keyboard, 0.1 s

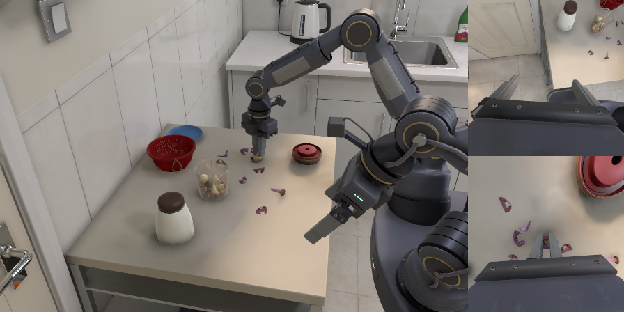R 55 698 1136, -1 100 -1, 68 0 -73, 13. L 134 460 547, -49 84 24, 43 0 90, 110. Base. Camera 1610, -2 53 85, 100 3 0

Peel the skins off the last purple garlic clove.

R> d4 r1 w4 z33
